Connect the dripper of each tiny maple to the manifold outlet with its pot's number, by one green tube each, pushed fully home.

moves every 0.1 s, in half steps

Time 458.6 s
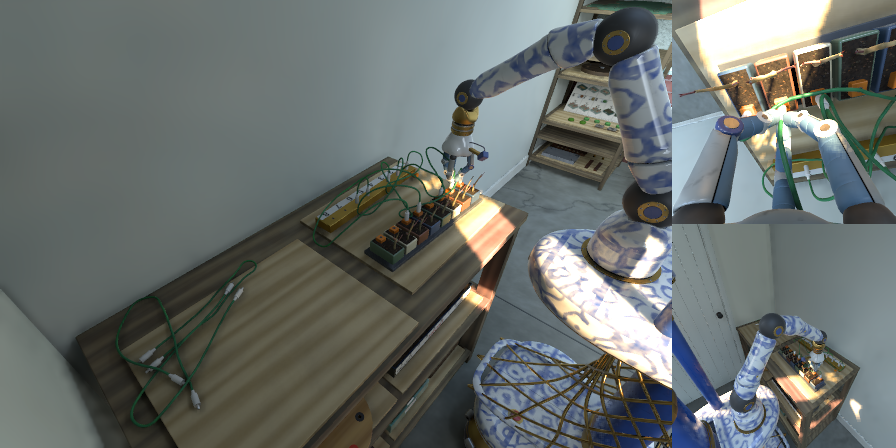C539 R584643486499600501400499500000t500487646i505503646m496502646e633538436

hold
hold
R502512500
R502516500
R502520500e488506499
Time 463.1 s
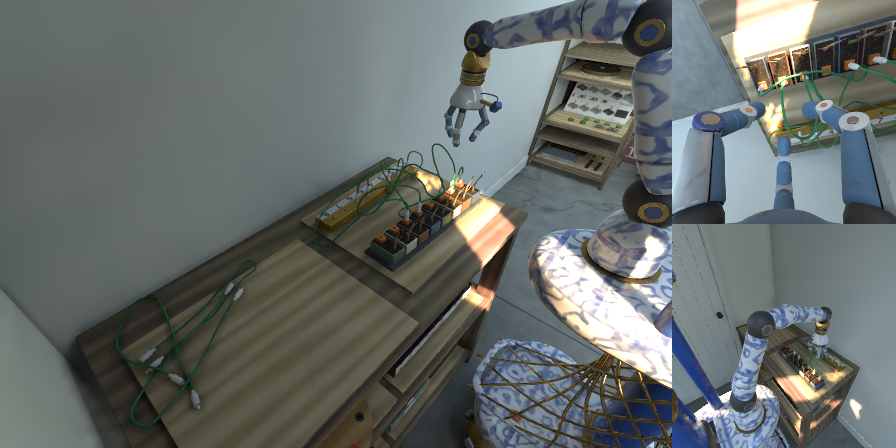C539 R584610486499600500400499500048t500467647i528516647m472517647e640533428

B500503500
B500507500
B500513500
B500518500
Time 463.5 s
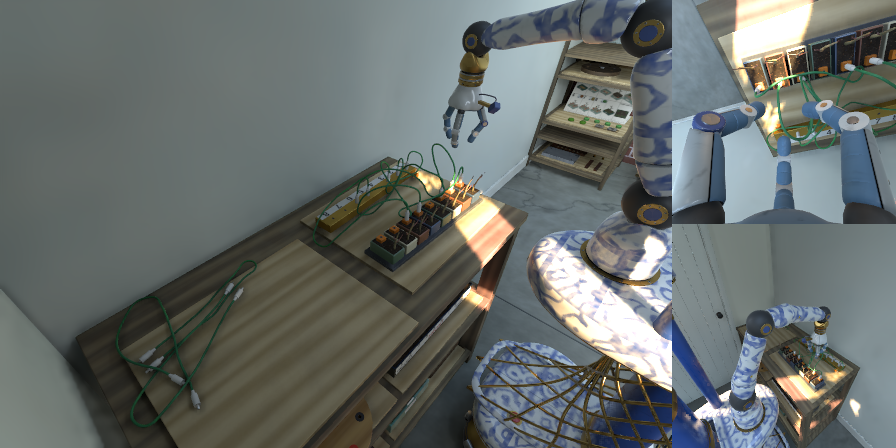C539 R582610484499600500400499500048t500467647i528516647m472517647e638533426

B500523500
B500528500
B500533500
B499537500
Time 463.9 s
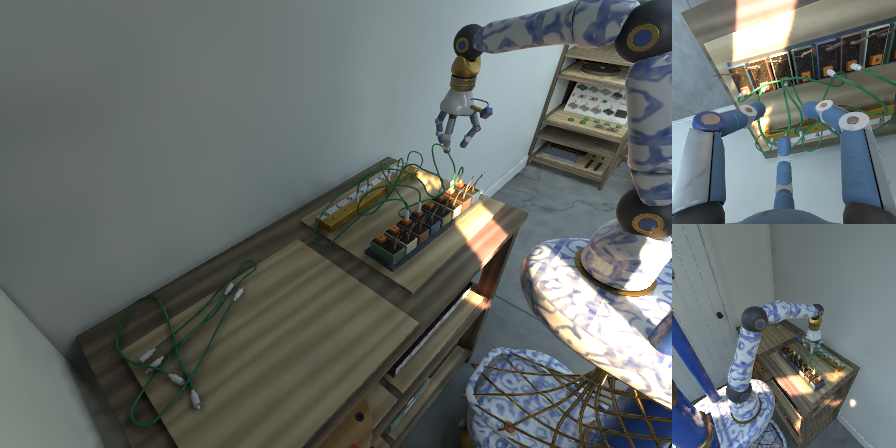C539 R576610477499600500400499500048t500467647i528516647m472517647e630533418

B499541500
B500545500
B500548500
R498500500 B500550500
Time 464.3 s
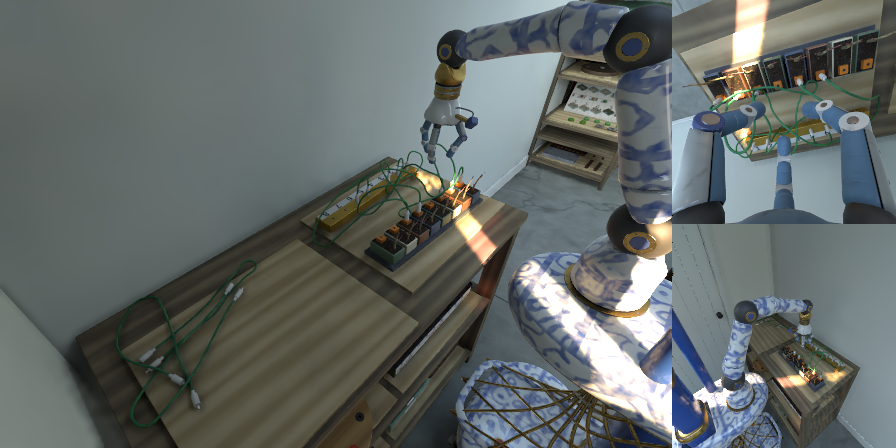C539 R561610462499600500400499500048t500467647i528516647m472517647e618533404

B499552500
B499554500
B499556500
B500556500
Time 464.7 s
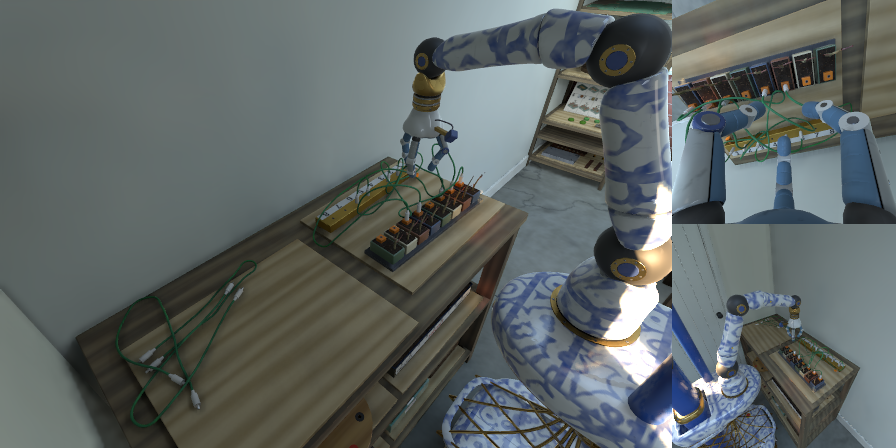C539 R548610448499600500400499500048t500467647i528516647m472517647e602533388

B500556500
B500556500
B500556500
B499554500
